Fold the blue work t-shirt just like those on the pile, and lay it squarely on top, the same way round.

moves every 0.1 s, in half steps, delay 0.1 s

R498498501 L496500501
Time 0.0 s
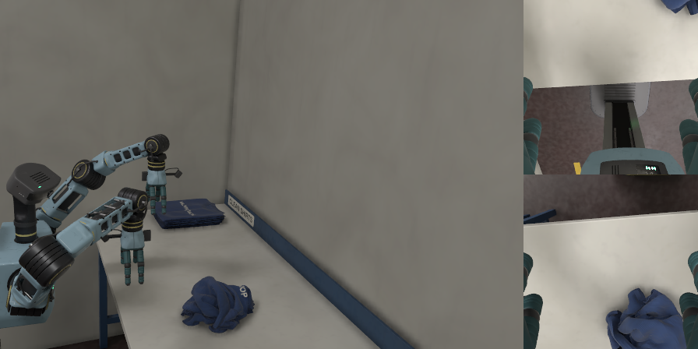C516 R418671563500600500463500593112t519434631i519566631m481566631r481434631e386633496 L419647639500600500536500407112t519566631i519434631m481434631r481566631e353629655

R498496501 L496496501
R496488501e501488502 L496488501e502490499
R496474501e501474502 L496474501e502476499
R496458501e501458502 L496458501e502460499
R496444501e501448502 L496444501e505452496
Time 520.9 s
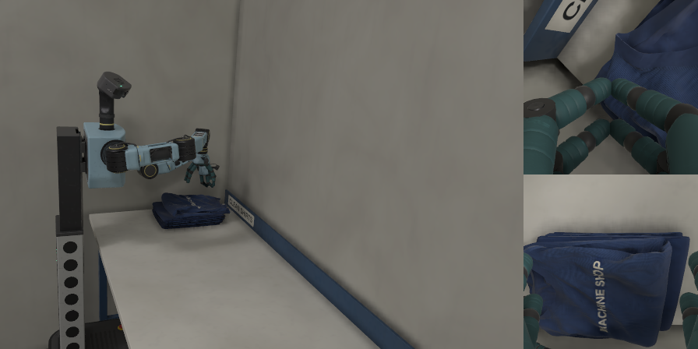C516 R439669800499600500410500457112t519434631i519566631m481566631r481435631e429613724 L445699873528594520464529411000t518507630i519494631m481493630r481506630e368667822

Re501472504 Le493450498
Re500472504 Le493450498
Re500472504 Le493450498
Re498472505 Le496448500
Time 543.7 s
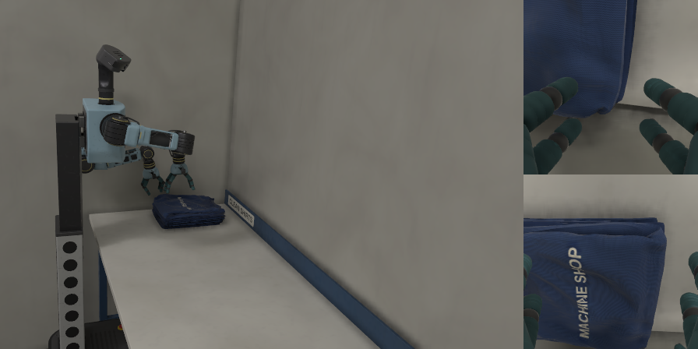C516 R415682800505600504410506457112t518433631i519566631m481566631r481434631e427608725 L375701837515598516411521459048t518532631i519468631m481468631r481532631e297658797

R546458497
R546460497496500501500
R544460498496500501500
R547460499497500503500
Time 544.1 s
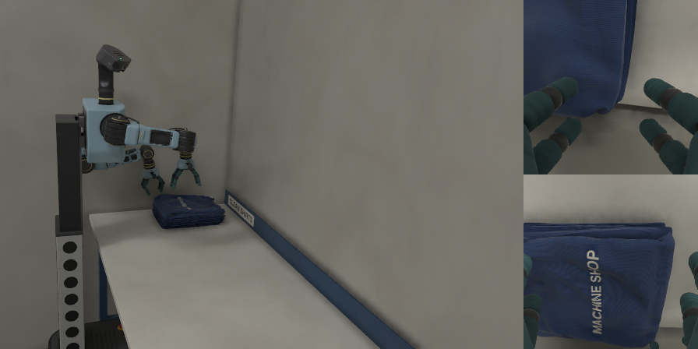C516 R423676800503600502410504457112t518433631i519566631m481566631r481434631e429605724 L375701837515598516411521459048t518532631i519468631m481468631r481532631e297658797

R545460499
R547460499499500503500
R546458497
R544460498496500501500
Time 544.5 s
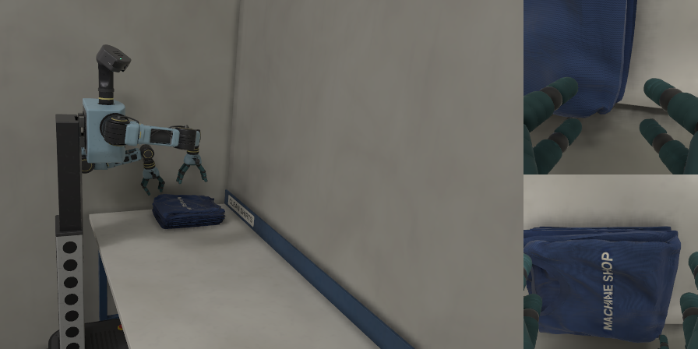C516 R430669800501600501410501457112t518433631i519566631m481566631r481434631e429602724 L375701837515598516411521459048t518532631i519468631m481468631r481532631e297658797

R532472498
R516484498
R506492498500500500500
R499496498
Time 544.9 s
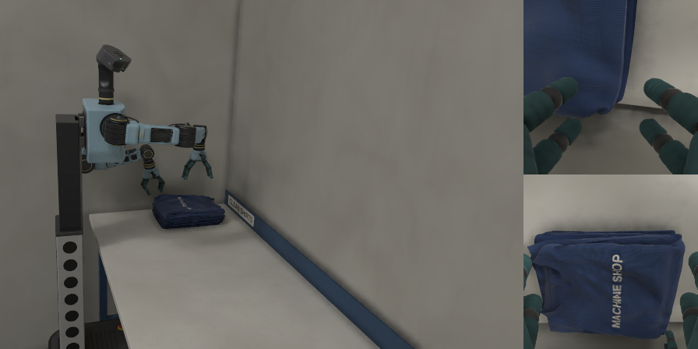C516 R436665800500600499410500457112t518433631i519566631m481566631r481434631e429600725 L375701837515598516411521459048t518532631i519468631m481468631r481532631e297658797

hold
hold
L506502509498500501500
L514506518497500503500
L521510526496500506500
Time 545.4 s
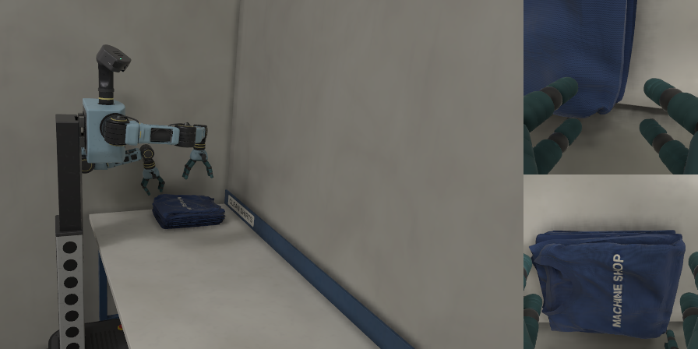C516 R436664800500600500410500457112t518433631i519566631m481566631r481434631e429600725 L375701837515598516411520459048t518532631i519468631m481468631r481532631e297658798

L524510529496500506500
L525510531496500506500
L525508531497500508500
L523508532497500508500
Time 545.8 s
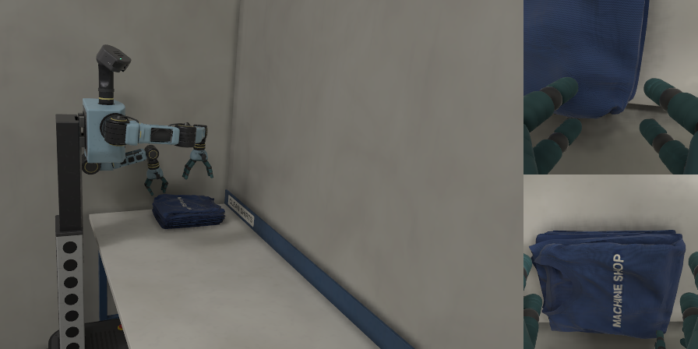C516 R436664800500600500410500457112t518433631i519566631m481566631r481434631e429600725 L378703842512598513411516458048t518532631i519468631m481468631r481532631e303661802

L525508531496500506500
L523510532496500506500
L523510530496500506500
L516512519
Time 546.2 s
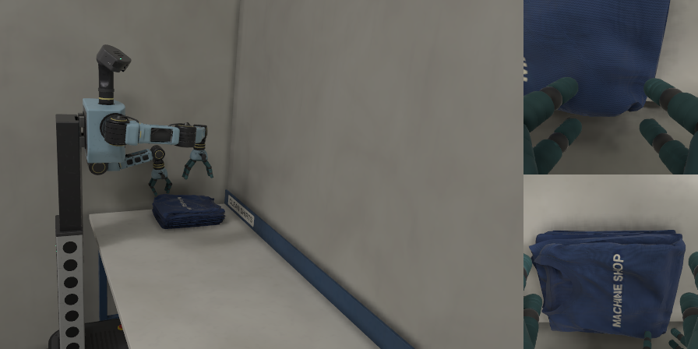C516 R436664800500600500410500457112t518433631i519566631m481566631r481434631e429600724 L382705847508599511410512458048t518532631i519468631m481468631r481532631e310662807

L508514510
L503516501
L500516500
L499518498
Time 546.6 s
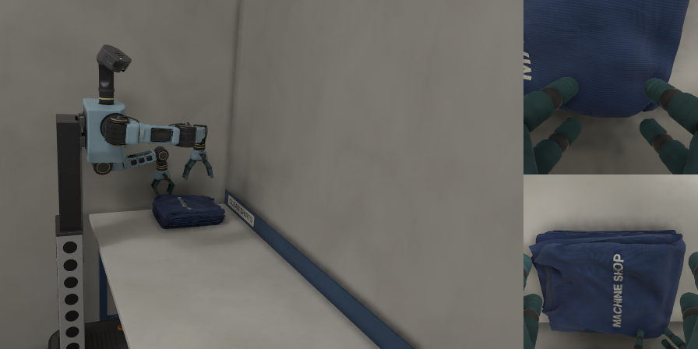C516 R436664800500600500410500457112t518433631i519566631m481566631r481434631e429600724 L384707850506599509410509458048t518532631i519468631m481468631r481532631e314662809

L499518498500500500500
L499518498
L499518498
L499518498
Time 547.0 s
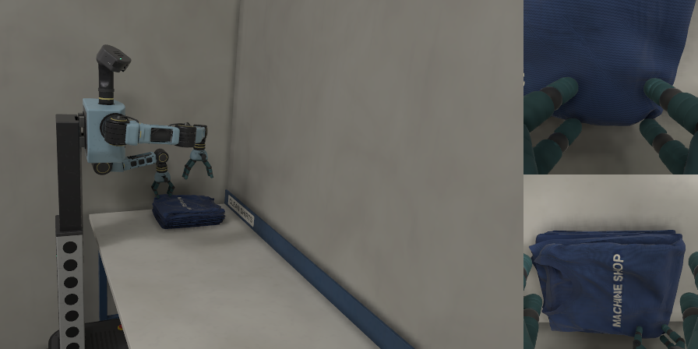C516 R436664800500600500410500457112t518433631i519566631m481566631r481434631e429600724 L385710850506599509410509458048t518532631i519468631m481468631r481532631e314662809

L499518498
L499518498
L498518501
L498518501
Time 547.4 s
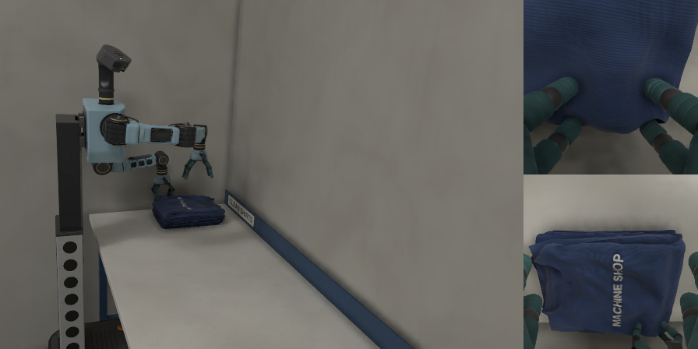C516 R436664800500600500410500457112t518433631i519566631m481566631r481434631e429600724 L385713850506599509410509458048t518532631i519468631m481468631r481532631e314662809

L498518501
L499514498
hold
hold
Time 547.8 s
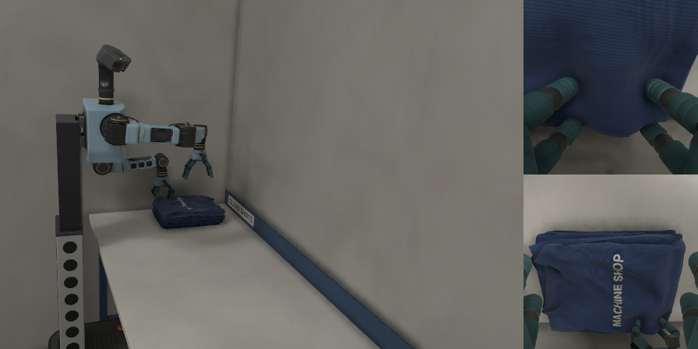C516 R436664800500600500410500457112t518433631i519566631m481566631r481434631e429600724 L385716850506599509410509458048t518532631i519468631m481468631r481532631e314662809

Lt501500500
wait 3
L499492498
L499484498i500499500
L499478498
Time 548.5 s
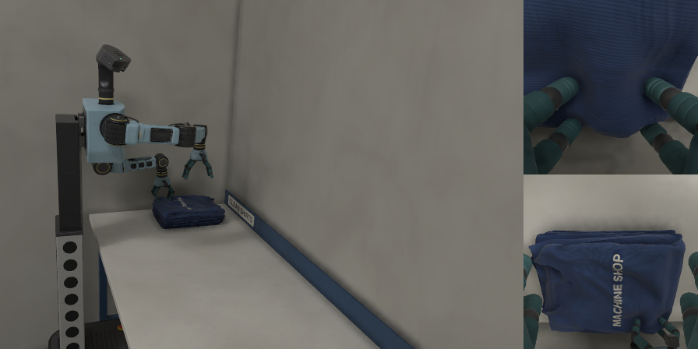C516 R436664800500600500410500457112t518433631i519566631m481566631r481434631e429600725 L385716850505599509410509458048t519532631i519468631m481468631r481532631e314662809

L499474498
L499472498
L499470496
L499470496
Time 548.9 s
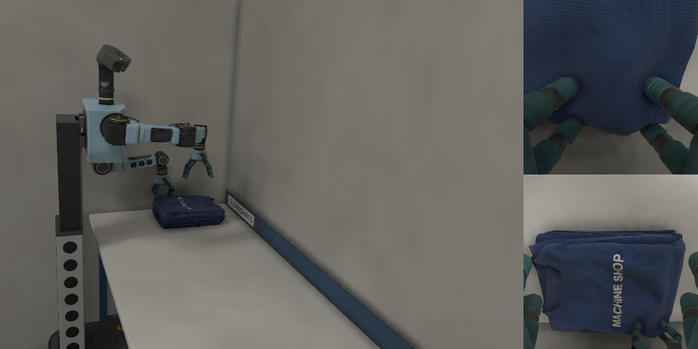C516 R436664800500600499410500457112t518433631i519566631m481566631r481434631e429600724 L385713850506599509410509458048t519532631i519468631m481468631r481532631e314662809

L499472496
L497472488501500497500
L496472478504500494500
L495472470505500491500
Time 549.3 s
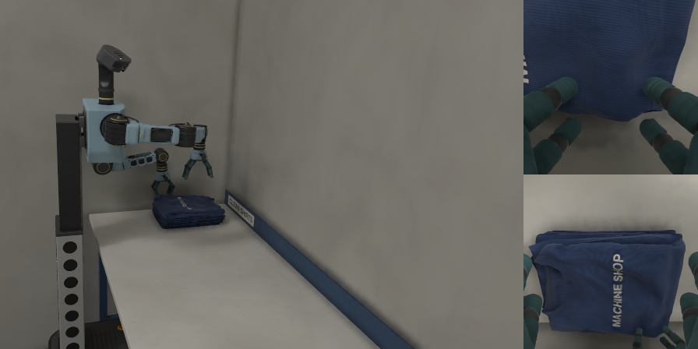C516 R436664800500600500410500457112t518433631i519566631m481566631r481434631e429600724 L385708850506599510410510458048t519532631i519468631m481468631r481532631e314662810

L492474464507500491500
L492474464507500491500
L492474464507500491500
L493474466505500491500
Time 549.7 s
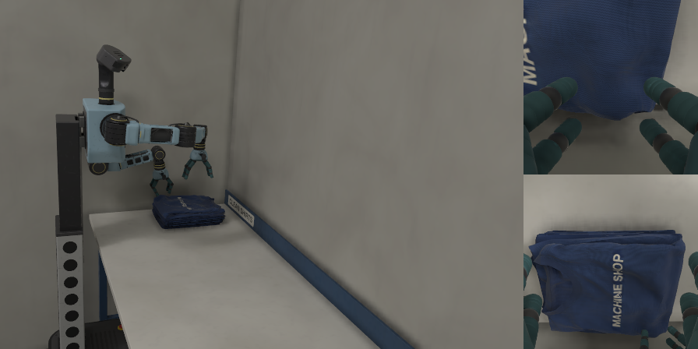C516 R436664800500600500410500457112t518433631i519566631m481566631r481434631e429600724 L384704845511599513411515458048t519532631i519468631m481468631r481532631e309662806

L494476468505500491500
L495482476
hold
hold
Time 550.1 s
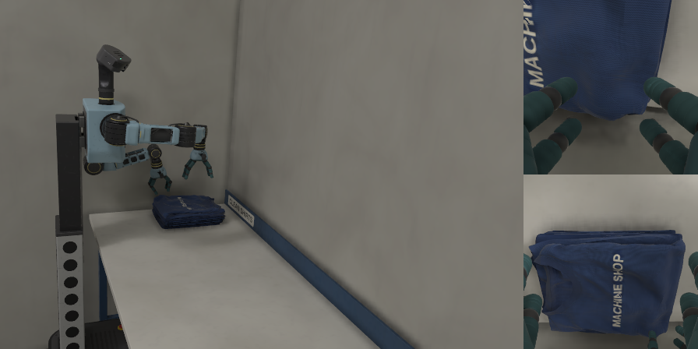C516 R436664800500600499410500457112t518433631i519566631m481566631r481434631e429600725 L383700841515598516411521459048t519532631i519468631m481468631r481532631e305661802

hold
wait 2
L500492494501500497500t499506500i500495500m500494500r500506500
L503486490503500497500t499518500i500483500m500482500r500518500
L504480488504500494500t500529500i500472500m500471500r500529500
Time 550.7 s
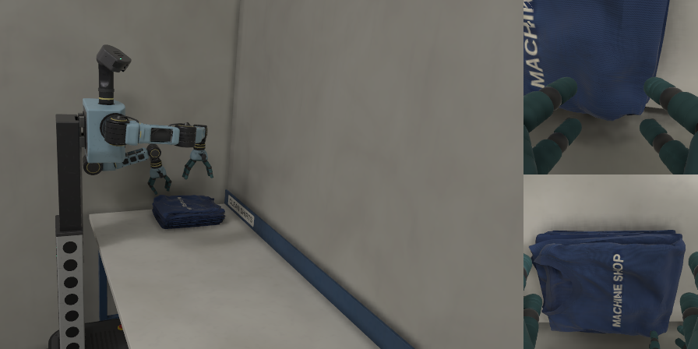C516 R436664800500600500410500457112t518433631i519566631m481566631r481434631e429600724 L383700840516597516411521459050t519533631i519467631m481467631r481533631e305661802

L504478488t500527500i500471500m500471500r500528500
L503478486502500495500t500517499
L505480485502500495500
L506480487504500494500
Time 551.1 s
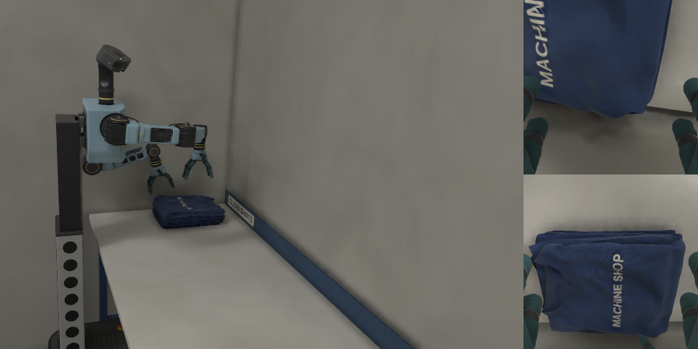C516 R436664800500600500410500457112t518433631i519566631m481566631r481434631e429600724 L384696838518597518412524459111t519564632i519437632m481437632r481563632e304661801

L506480487504500494500
L503484490
hold
hold
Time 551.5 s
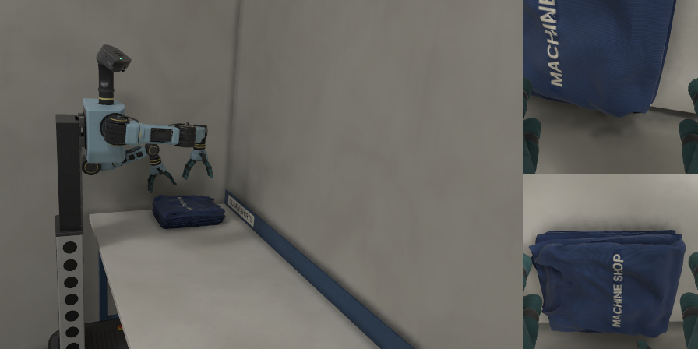C516 R436664800500600500410500457112t518433631i519566631m481566631r481434631e429600725 L385693837521596520413528460112t518566631i519434631m481433631r481566631e304661800

L499498498
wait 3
B499500500
B493499500
B481497500
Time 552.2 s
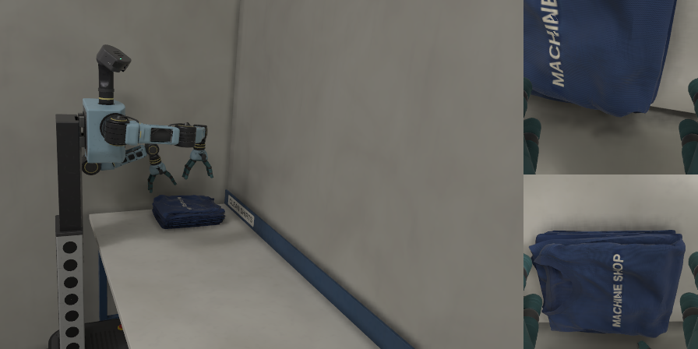C516 R436664800500600500410500457112t518433631i519566631m481566631r481434631e429600724 L385693837522596520413528460112t518566631i519433631m481433631r481566631e304661800

B467495500
B455493500
B446491500
B440490500
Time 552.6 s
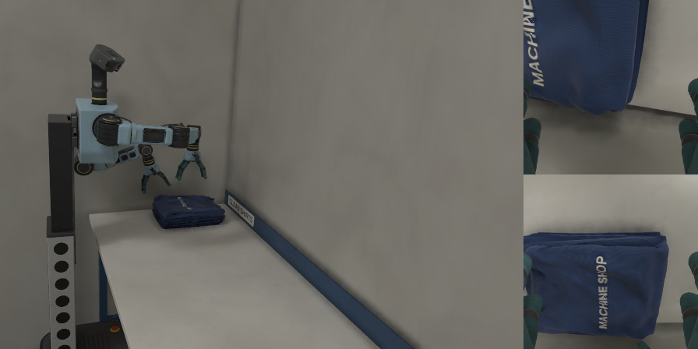C516 R426665794500600499410500457112t518433631i519566631m481566631r481434631e419600717 L375693830521596520413528460112t518566631i519433631m481433631r481566631e292661793

B438490499
B440490499
B445491500
B453492500
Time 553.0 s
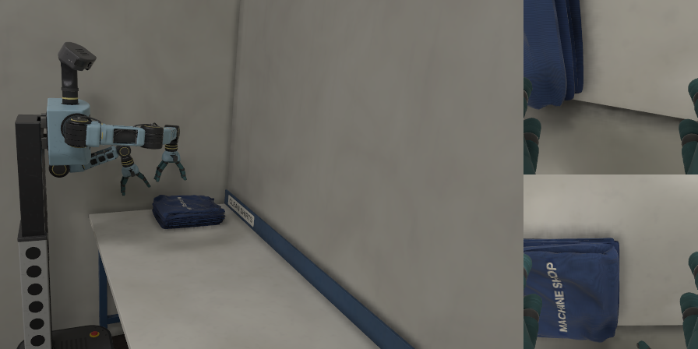C516 R403664779500600500410500457112t518433631i519566631m481566631r481434631e396600704 L352693815522596520413528460112t518566631i519433631m481433631r481566631e271661779

B464494500
B477496500
hold
hold
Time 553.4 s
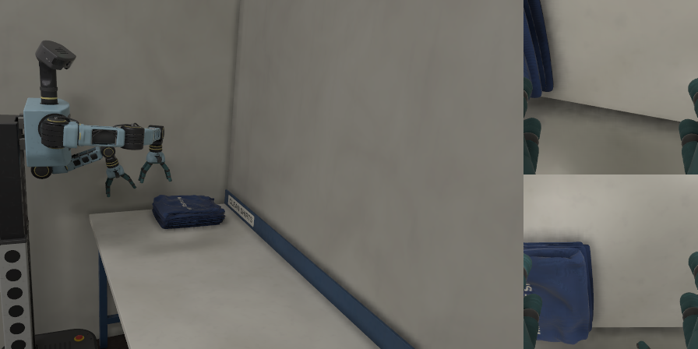C516 R389664770501600500410500457112t518433631i519566631m481566631r481434631e383600695 L338693806522595520413529460112t518566631i519433631m481433631r481566631e258661771

R508504503
hold
hold
hold
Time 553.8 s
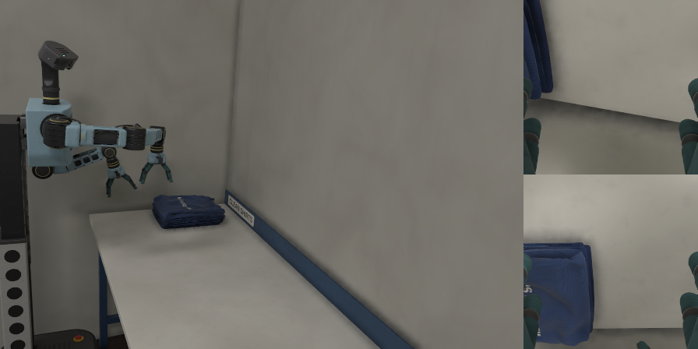C516 R391665771500600499410500457112t518433631i519566631m481566631r481434631e383600695 L340694807521596520413528460112t518566631i519433631m481433631r481566631e258661770

hold
hold
hold
hold
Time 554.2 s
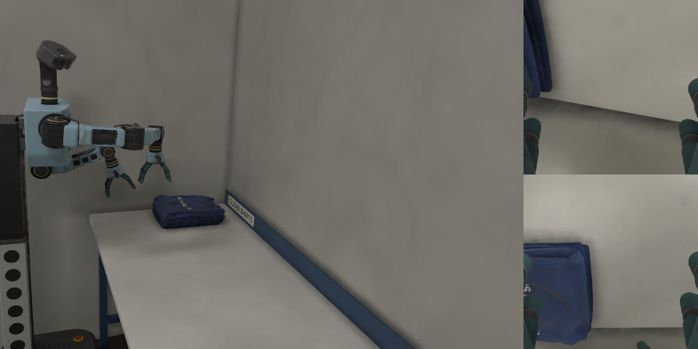C516 R390664770500600500410500457112t518433631i519566631m481566631r481434631e383600695 L339693807522596520413528460112t518566631i519433631m481433631r481566631e258661770

hold
hold
hold
hold
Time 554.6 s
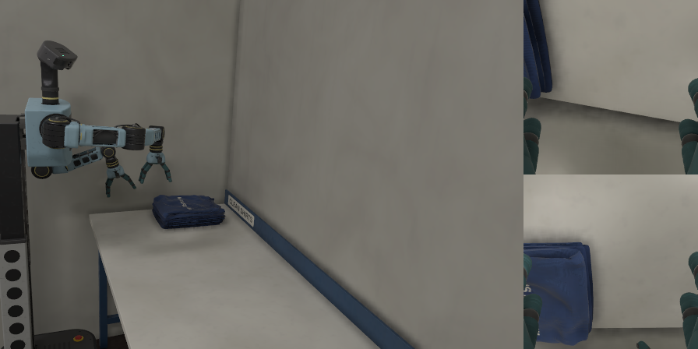C516 R390664770500600500410500457112t518433631i519566631m481566631r481434631e383600695 L339693807522596520413528460112t518566631i519433631m481433631r481566631e258661770

hold
hold
hold
hold
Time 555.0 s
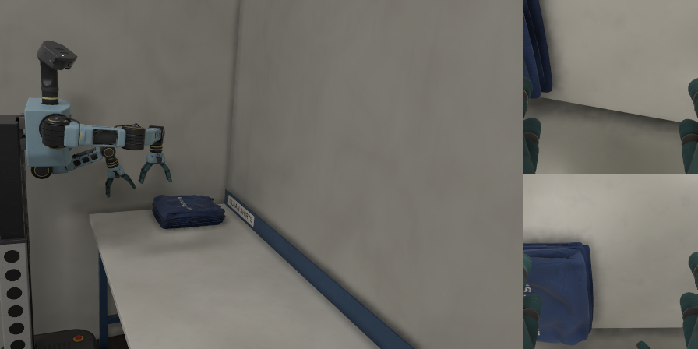C516 R390664770500600500410500457112t518433631i519566631m481566631r481434631e383600695 L339693807522596520413528460112t518566631i519433631m481433631r481566631e258661770

hold
hold
hold
hold
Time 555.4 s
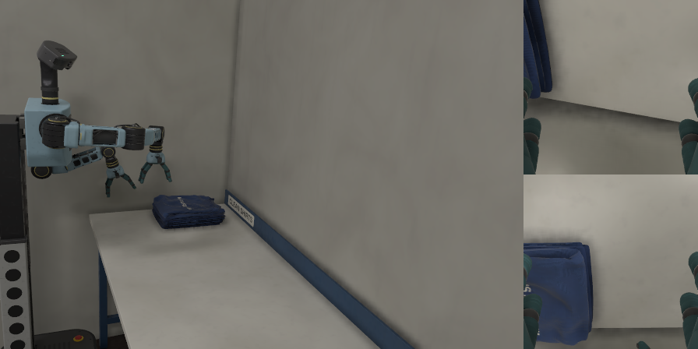C516 R390664770500600500410500457112t518433631i519566631m481566631r481434631e383600695 L339693807522596520413528460112t518566631i519433631m481433631r481566631e258661770

done
